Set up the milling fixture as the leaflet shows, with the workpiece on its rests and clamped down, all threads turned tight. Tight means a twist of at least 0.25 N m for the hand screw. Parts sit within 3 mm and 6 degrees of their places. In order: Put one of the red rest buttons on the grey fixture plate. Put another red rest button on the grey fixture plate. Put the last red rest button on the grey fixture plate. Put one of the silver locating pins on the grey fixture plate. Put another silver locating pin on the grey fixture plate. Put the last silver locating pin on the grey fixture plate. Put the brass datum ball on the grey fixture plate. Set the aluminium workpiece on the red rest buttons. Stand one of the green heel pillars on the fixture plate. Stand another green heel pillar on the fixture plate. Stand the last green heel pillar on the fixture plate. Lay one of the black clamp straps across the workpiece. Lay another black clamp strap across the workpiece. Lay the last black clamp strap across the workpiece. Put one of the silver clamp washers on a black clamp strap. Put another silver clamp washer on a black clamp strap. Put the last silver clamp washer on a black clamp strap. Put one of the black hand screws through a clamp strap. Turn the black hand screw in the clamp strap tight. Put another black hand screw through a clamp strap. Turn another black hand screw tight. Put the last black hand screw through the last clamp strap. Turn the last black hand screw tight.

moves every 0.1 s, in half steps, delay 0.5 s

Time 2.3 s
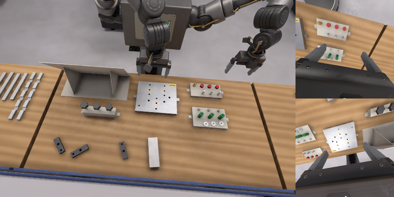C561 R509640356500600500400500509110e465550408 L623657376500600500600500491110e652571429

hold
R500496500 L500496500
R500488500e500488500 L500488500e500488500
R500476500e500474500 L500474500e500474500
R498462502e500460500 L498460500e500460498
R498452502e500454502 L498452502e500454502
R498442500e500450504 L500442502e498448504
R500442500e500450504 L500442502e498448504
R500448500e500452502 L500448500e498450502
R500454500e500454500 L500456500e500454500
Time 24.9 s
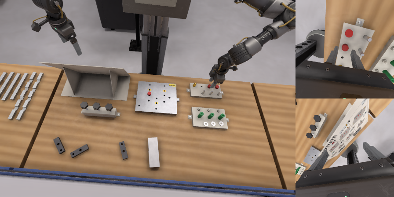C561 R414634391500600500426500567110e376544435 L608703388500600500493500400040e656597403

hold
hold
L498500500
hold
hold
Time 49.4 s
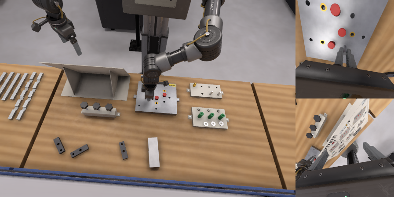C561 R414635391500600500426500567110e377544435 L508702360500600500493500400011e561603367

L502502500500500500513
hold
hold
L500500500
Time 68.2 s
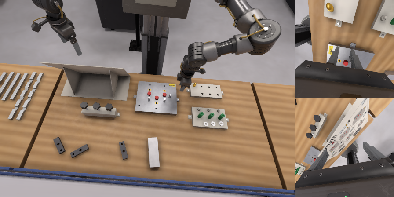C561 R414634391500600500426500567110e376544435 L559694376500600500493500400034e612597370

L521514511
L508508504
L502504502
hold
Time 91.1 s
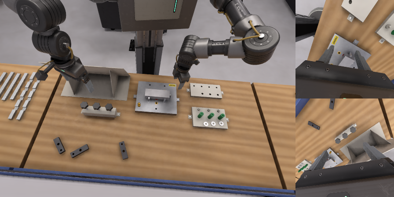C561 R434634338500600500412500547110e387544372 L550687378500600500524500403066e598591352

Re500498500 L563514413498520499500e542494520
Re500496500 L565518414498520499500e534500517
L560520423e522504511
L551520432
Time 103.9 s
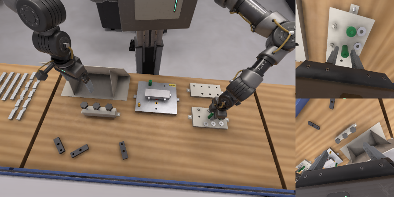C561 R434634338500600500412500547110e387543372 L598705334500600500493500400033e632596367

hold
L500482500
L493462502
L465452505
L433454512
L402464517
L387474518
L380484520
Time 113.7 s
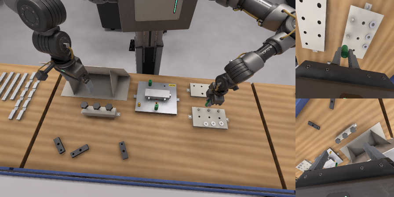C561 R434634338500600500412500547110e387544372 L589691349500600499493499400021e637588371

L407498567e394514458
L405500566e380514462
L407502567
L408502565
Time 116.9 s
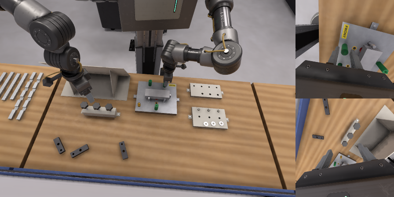C561 R440644331500600500440500580073e392550363 L534698387500600500493500400034e578607352

R547572444498592499500 L600458463
R544572447497592501500 L598460462
R542570446497592501500 L598460464
R542572446498592499500 L598460464e623454560
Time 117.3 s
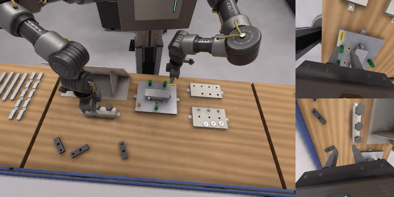C561 R448659320500600500498500600044e402560352 L543686384500600500493499400034e583590350

R542572446498590499500 L600460463e618452569
R542576446498584499500 L599462460
R543582444500556500500 L601462461
R542586446 L598462464
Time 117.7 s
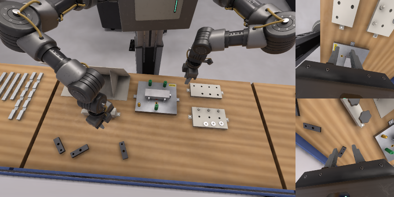C561 R457673309500600501557500582044e413573343 L563677376499600500493500400034e609580355

R535584455 L598462462
R526574464 L598466462
R516556478 L591472466e551486565
R506536487 L579478471e538488552
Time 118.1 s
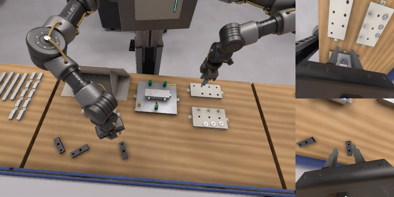C561 R466688299500600501593499536044e427587338 L582669369499600500492500400034e634571369

R502518494 L557490480
R499510497497500501500 L535500488
L515504492
L506502496
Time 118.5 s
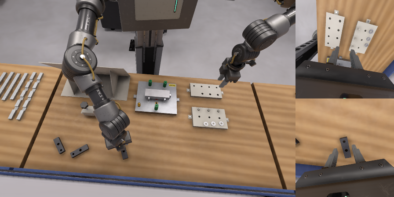C561 R473704291500600502595499532044e445601337 L602662362499600500493500400034e650568386

hold
hold
R500500500
hold
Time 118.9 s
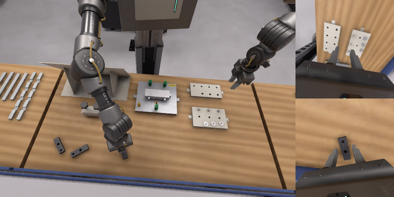C561 R473707290500600500595500532044e450606338 L613661358499600500493500400034e656567394

hold
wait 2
L498500499
hold
L498500499
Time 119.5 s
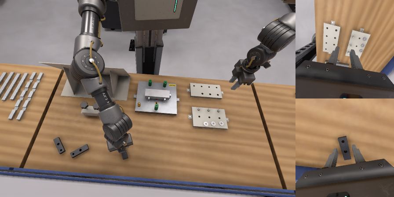C561 R473708290500600500595500532044e450606338 L613661358500600500493500400034e656567394

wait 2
R498514499
R496530499
R498536499
R500526500
R500514500
hold
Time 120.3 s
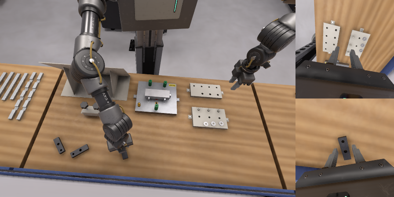C561 R473708290500600500595500532044e450606338 L613661358500600500493500400034e656567393

hold
R500500500500500500460
R500500500500500500460
R500500500500500500460
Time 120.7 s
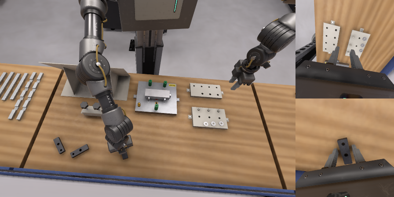C561 R473714290500600500595500532044e453611339 L613661358500600500493500400034e655567393

R500498500500500500460
hold
hold
hold
hold
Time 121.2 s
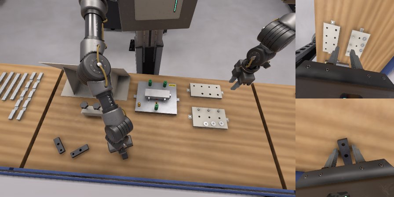C561 R473714290500600500595500532040e454612339 L613661358500600500493500400034e656567393

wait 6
R501476503500502500500
R504454508500504500500
R515428524500508500500
R530420550500512500500
R546424572500514500500e446438493
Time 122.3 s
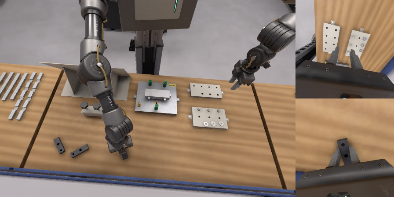C561 R473714290500600500595500532028e454612339 L613661358500600500493500400034e656567393

R557442585501514498500e464456495
R562464595503512499500
R564476596503512499500
R566486597502512501500
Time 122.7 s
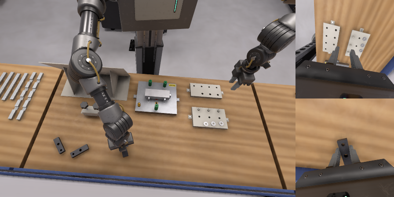C561 R475705292499600500596500528028e448605337 L613661358500600500493500400034e656567393

R567490599502514501500
R568492602500514500500
R567492599500514500500 L499500502
R567492599500512500500e558496497
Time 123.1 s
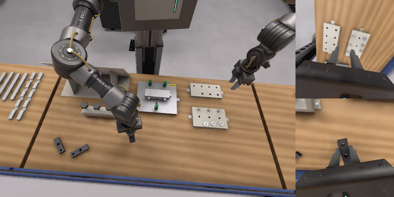C561 R485694309500600500598500520028e439596336 L613661358500600500493500400034e656567393

R565492599502512501500e566486498
R565490599502512501500e575488501
R565490599502514501500e580486505
R565490599500514500500e587488509
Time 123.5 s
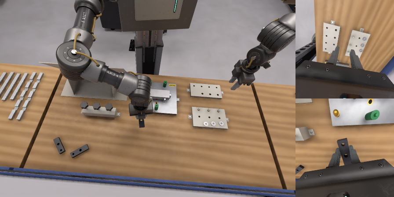C561 R498692329500600500599500510028e443598336 L613661358500600500493500400034e656567393

R566492597500512500500e592494515
R566494597500510500500e598494521
R566494597e601486526
R559498590500504500500e593492530
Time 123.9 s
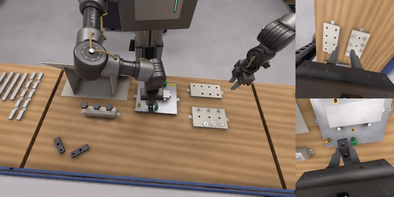C561 R511691348500600500600500502028e456597336 L613661358500600500493500400034e655567393

R552502580e580506532
R535506553e555514526
R521508532e532512517
R506508513e511506506
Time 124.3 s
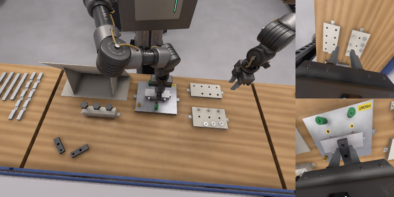C561 R522690365500600500600500494028e474595339 L613661358500600500493500400034e655567393

R502506507
hold
hold
hold
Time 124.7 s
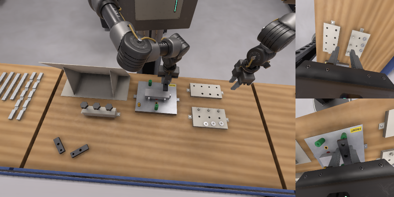C561 R533691381500600500600500492028e490596346 L613661358500600500493500400034e655567393

R500508500
R499520497500498500500
R498524499
R501520498
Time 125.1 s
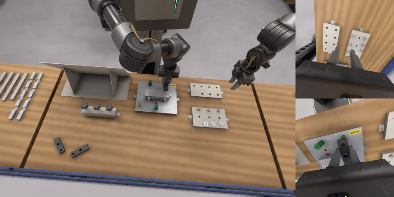C561 R534692382500600500600500492028e492597347 L612661358500600500493500400034e655567393

R500510500
hold
hold
hold
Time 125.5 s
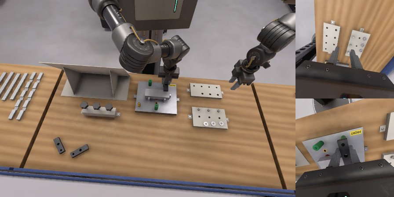C561 R534695382500600500600500493028e492599347 L613661358500600500493500400034e655567393

R500500500500500500512
hold
hold
hold
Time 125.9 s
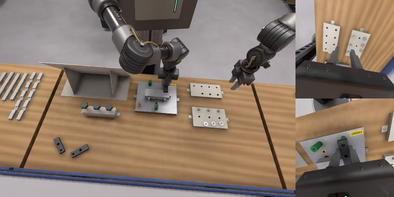C561 R534697382500600500600500493028e492601347 L613661358500600500493500400034e655567393

R498490499500502500504
R498472499
R487458488500506500500
R470458469500510500500
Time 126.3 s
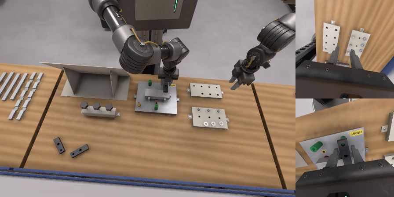C561 R534697382500600500600500493040e492601347 L613661358500600500493500400034e655567393

R447470448500516500500
R433488433500518500500
R427502426501520498500
R427508426500520500500
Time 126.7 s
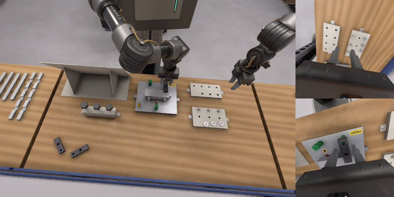C561 R533693382500600500600500492044e492599347 L613661358500600500493500400034e655567393

R425510426500522500500
R421512424500522500500e402492483
R414514422500522500500
R412512421500522500500
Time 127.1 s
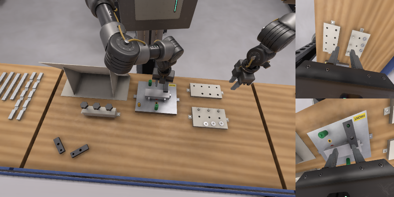C561 R523689371500600500598500482044e481594341 L613661358500600500493500400034e655567393

R409512423500524500500
R409514425500524500500
R407514428500522500500
R409512429500522500500
